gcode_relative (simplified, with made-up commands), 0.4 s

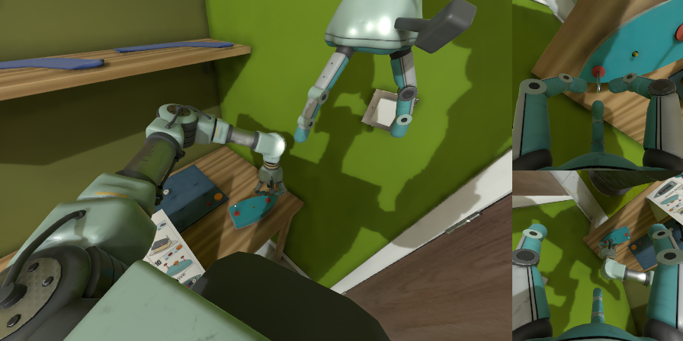R 383 24 538, 0 0 -100, 0 100 0, 142, tips 0 -82 147, 71 41 147, -71 41 147. L 529 176 105, 0 0 -100, -81 58 0, 32, tips 0 25 132, 21 -12 133, -21 -12 132. Base. Camera 100 36 665, 65 30 -70, 42 -91 0

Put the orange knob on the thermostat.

T1 G91 G1 X0.0 Y-0.1 Z0.0
T2 G91 G1 X-0.5 Y0.0 Z5.1 A0.0 B0.0 C0.0 S32.5
